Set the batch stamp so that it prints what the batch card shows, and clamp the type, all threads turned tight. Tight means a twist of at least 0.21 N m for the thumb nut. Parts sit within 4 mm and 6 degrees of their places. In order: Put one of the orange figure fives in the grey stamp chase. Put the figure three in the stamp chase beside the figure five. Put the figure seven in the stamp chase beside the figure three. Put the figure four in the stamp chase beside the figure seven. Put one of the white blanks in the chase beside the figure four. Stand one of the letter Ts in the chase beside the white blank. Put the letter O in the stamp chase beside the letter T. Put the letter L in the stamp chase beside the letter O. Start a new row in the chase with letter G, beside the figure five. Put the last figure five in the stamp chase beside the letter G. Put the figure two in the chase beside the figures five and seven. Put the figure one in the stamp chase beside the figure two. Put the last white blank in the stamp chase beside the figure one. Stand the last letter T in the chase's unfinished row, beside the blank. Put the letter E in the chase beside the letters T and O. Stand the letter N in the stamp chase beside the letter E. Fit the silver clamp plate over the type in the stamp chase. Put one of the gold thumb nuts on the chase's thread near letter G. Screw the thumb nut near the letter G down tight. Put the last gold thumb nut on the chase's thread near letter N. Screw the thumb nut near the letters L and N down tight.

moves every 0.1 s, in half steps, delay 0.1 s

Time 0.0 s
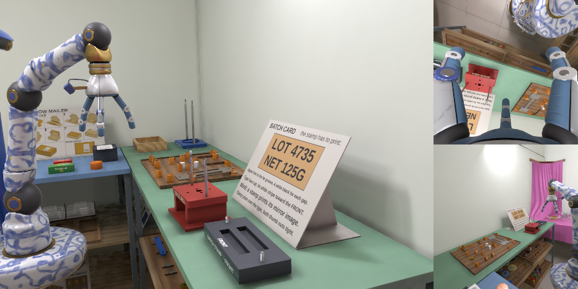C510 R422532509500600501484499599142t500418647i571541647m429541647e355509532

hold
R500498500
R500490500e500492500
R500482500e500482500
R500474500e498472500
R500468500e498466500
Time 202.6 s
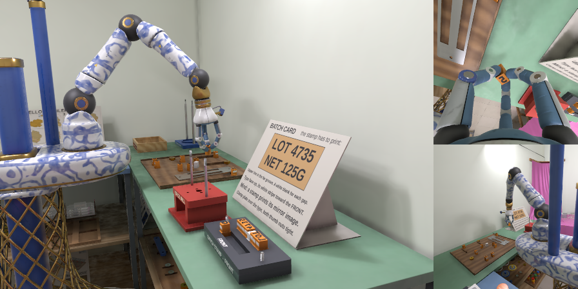C510 R494563586512599502526499403015t500481646i508505642m484509646e425453606

hold
hold
hold
B500494500
R500500500 B500483500
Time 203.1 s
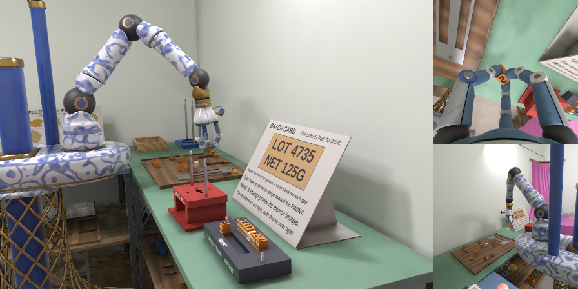C510 R494563586512599501526498403015t500481646i508505642m484509646e425453606

B500471500
B500461500
B500455501
B500452501
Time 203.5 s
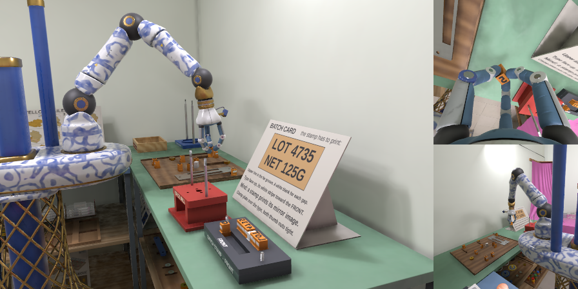C510 R498563576512599501526498403015t500481646i508505642m484509646e428453595

B500452500
B500456500
B500462500
B500472500
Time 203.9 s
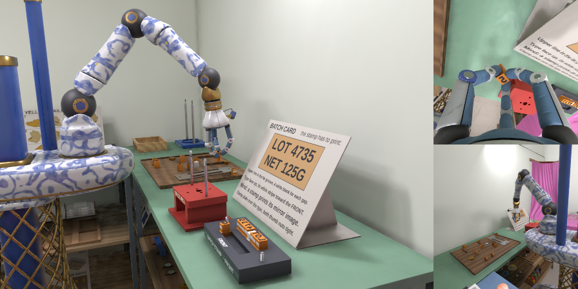C510 R505564555512599501526498404015t500481646i508505642m484509646e436453572

B500485500
hold
hold
hold
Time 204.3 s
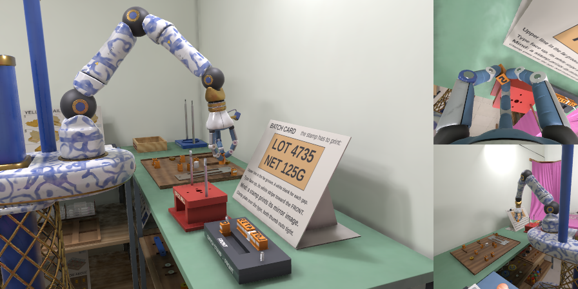C510 R507563550512599501526498404015t500481646i508505642m484509646e437453569

Ri500498499m507490495
hold
hold
R505492485500506500500
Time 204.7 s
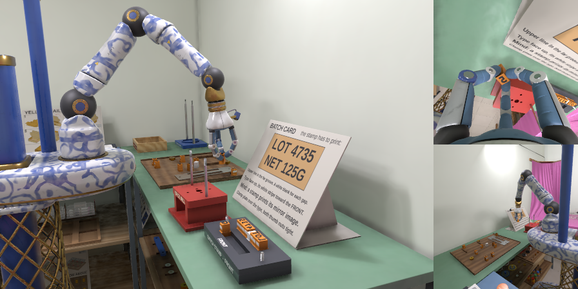C510 R507563550512599501526498404015t500481646i508504642m485509646e437453569

R514482467500512500500
R523470447500518500500
R530462428502526501500
R534464410502532501500i500501500
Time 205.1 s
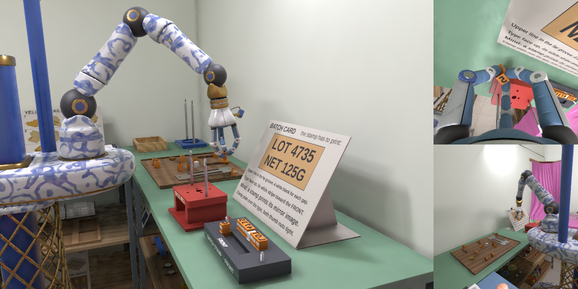C510 R510560543512599500518498402015t500481646i508503642m485509646e439453567

R535472400500536500500
R530490396500538500500
R523508394500538500500i498500499
R515518393501538498500
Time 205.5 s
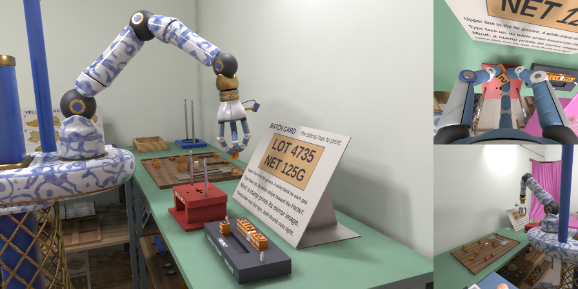C510 R517554519511599498489500401015t500481646i509504642m484509646e449460558

R506524394501540498500
R497530395501538498500i500501500
R491536395499538497500
R481544398499536497500
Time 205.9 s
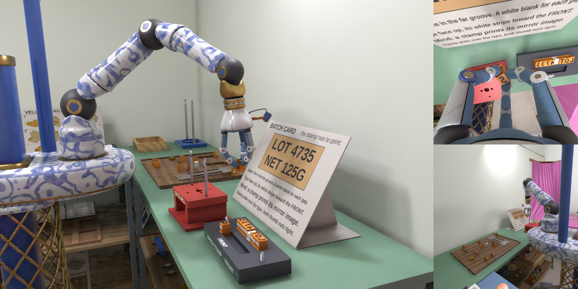C510 R519559499510599497464501407015t500481646i508505642m484509646e455466549

R473550403499534497500i498499499
R469552406499534497500
R466552410499534497500
R469546421499528497500i500500501
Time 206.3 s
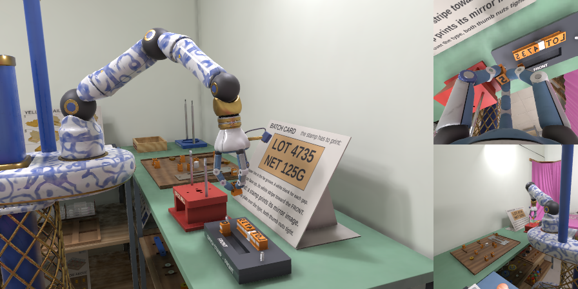C510 R513571475510599494438501422015t500481646i508505642m484509646e460477535

R472540435499524497500
R478528454501518498500
R485518469501510498500i499499499
R493508485498504499500
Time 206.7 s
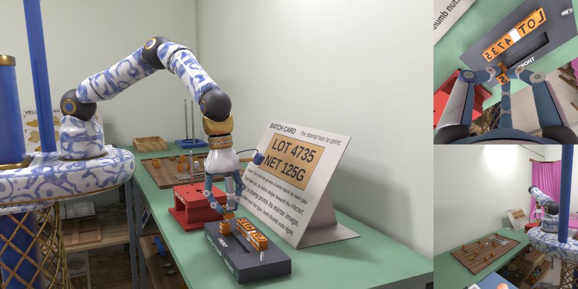C510 R508579463510599493427502432015t500481646i508505643m484509646e461481529

R498500495498502499500
Ri501500500
hold
R502500501500498500500
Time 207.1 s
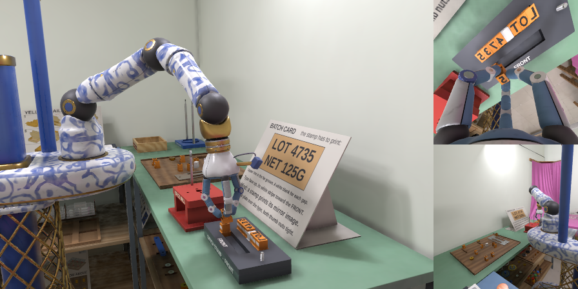C510 R507580461510599492425502434015t500481646i508505642m484509646e461482527

R502504501497492501500i498499499
R503508499495486502500
R503514499495486502500
R503520499497488503500i500501500
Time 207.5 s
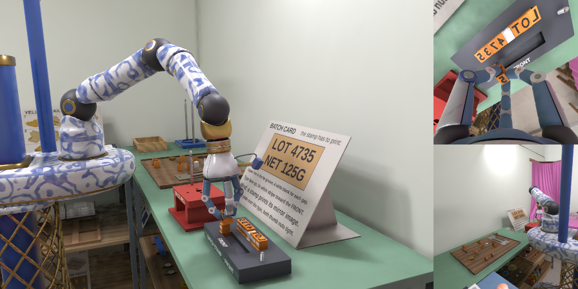C510 R507580461510599491429500430015t500481646i508505642m484509646e461483528

R503524499
R502524501
R499520502i499499499
R497514501
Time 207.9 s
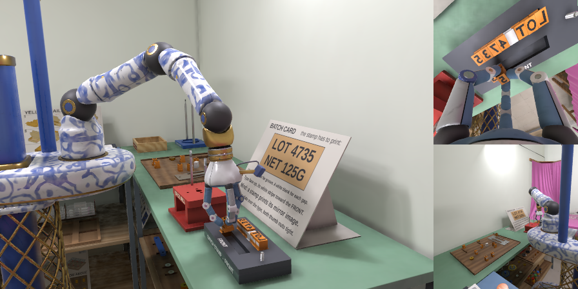C510 R508586461509599490433498426015t500481646i508505642m484509646e463486527

R496508499
R496504499i500500501
R499504502498500506500
R503506503496500511500
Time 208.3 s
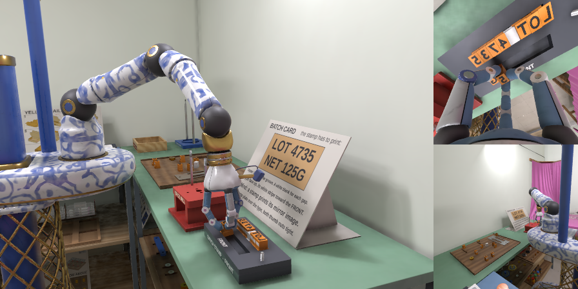C510 R507588460509599490433498426015t500481646i508505642m484509646e463486526

R503508503i498499499
R499508504501500498500
Re501500503
R499504502i501500500
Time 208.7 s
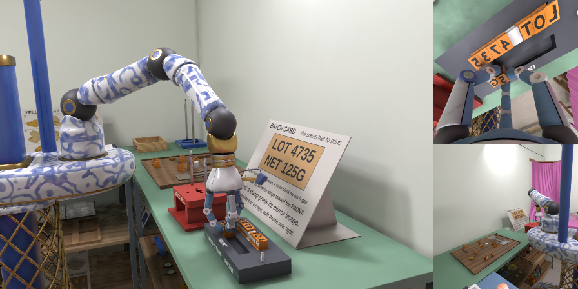C510 R507589461505599488433495426015t500482646i508505643m484509646e464489528

hold
hold
Ri498499499
hold
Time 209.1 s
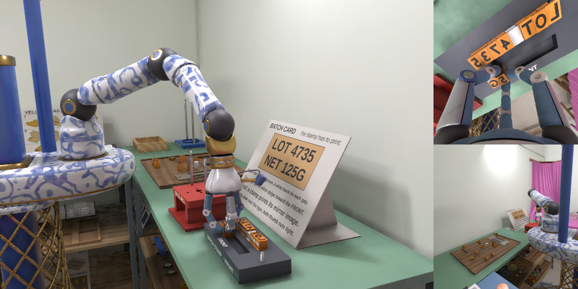C510 R507590461505599489433495426015t500482646i508505643m484509646e464489528

Rt500507497i499499499m506493497
Rt500502499i501500500m502497499
Rt500499500m499500500
Ri502501500m499500500
Rt500498500m498500500
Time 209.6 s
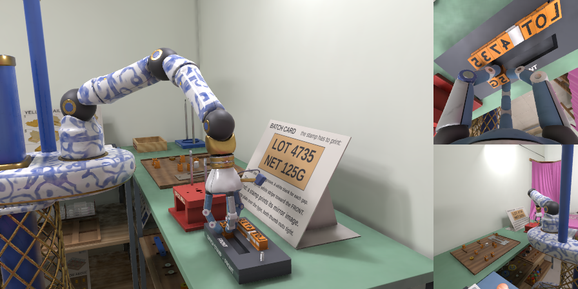C510 R507590461505599489433495426017t500480647i509505642m483511647e464489528

Rt500498500i503502501m498501500
Rt500496500i504502501m496502500
hold
Ri504502501m498501500
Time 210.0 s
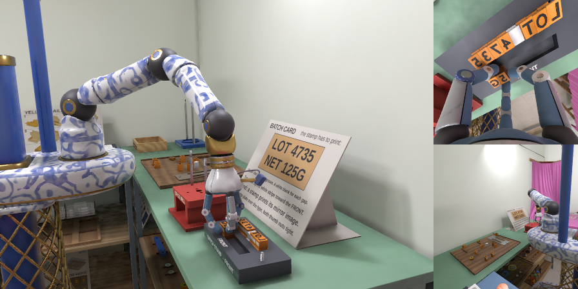C510 R507590461505599489433495426024t500477647i512507643m481512647e464489528

Ri505503502
Ri506504503
Ri506503502m499500500
Ri504503502
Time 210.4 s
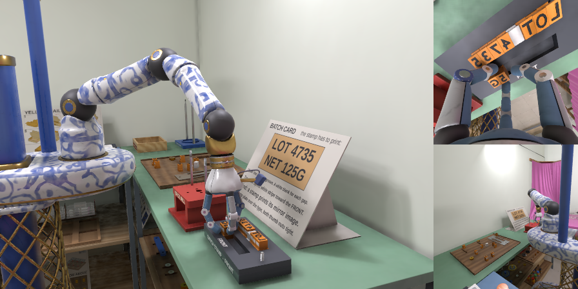C510 R507590461505599489433495426030t500476647i517510645m480513647e464489528

hold
hold
R500482500
R503462503t500499500i502501500m499500500
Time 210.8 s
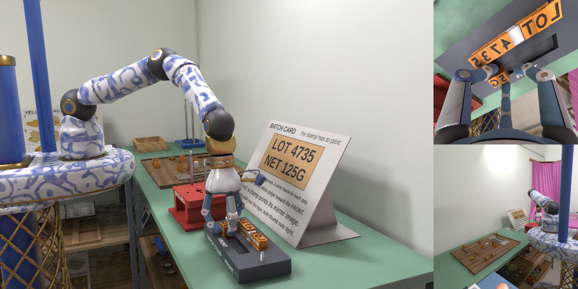C510 R507590461505599489433495426033t500476647i520512647m479513647e464489528

R516456516499492502500
R531460532499482502500
R545460554499470504500
R549458572498460506500
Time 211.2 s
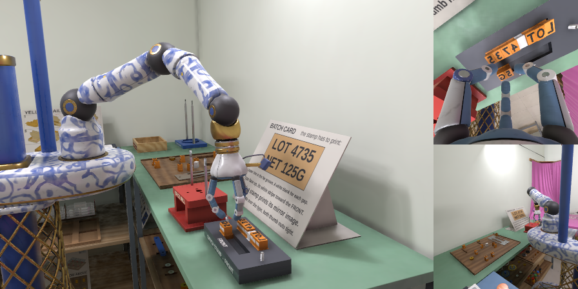C510 R512581466506599489440494420035t500475647i522513647m478513647e463485531

R541458582500450506500
R529462587500444506500
R518464587499442508500
R509466588499440508500
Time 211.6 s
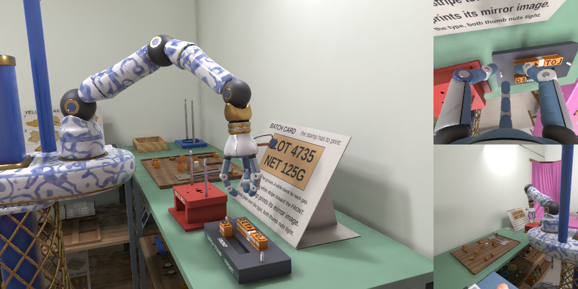C510 R520572484505599489475491404035t500475647i522513647m478513647e462479541

R503468588499438508500
R497470588499438508500
R492472588499438508500
R488474587501438509500
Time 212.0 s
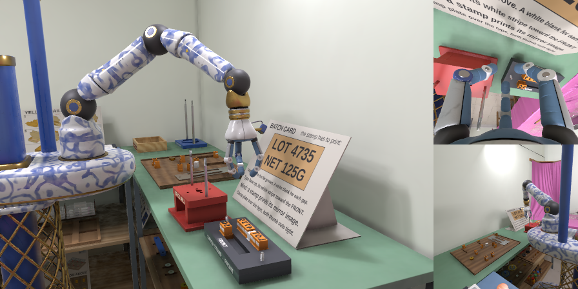C510 R520565504505599490522489403035t500475647i522513647m478513647e457469550

R485480586502436507500
R483486585500436506500
R478490586499436508500
R476494587499436508500
